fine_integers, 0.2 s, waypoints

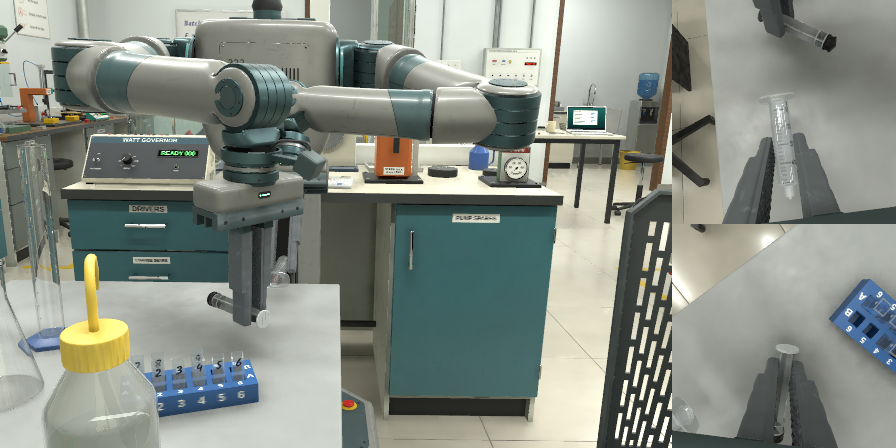R 711 38 52, -3 -4 -100, 72 -69 0, 12. L 549 64 62, 49 -3 -87, -7 -100 0, 20. Base. Camera 1373 129 324, -97 2 -24, 2 100 1
71144,3781,5157,28683,12300,-705,1228,54928,6431,6163,30249,-1151,7861,2026,0,0,0

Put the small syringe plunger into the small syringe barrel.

71116,4210,5342,29977,8858,-758,0,54931,6413,6163,30250,-1152,7861,32,1,9,2
